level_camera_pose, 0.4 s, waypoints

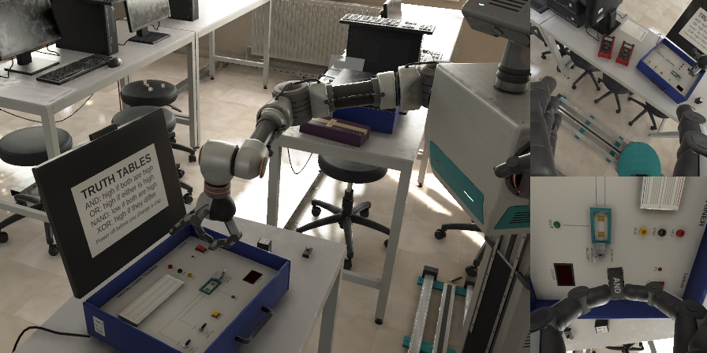R -92 799 1081, -5 100 2, -91 -5 40, 11, tips 0 -17 129, 23 103 128, 0 12 131, -23 103 128. L 368 379 624, -73 68 -2, -15 -13 98, 126, tips 0 76 145, 23 -74 147, 0 -74 147, -23 -74 147. Camera 944, 2 49 87, 100 -4 0
R477700520495600502409495540011t500500500i500500500m500500500r500500500 L592595406427568498485487598126t500500500i500500500m500500500r500500500

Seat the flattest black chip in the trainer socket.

R474709508495600503415494552000t500504498m500493496 L592595406426568498485487598126
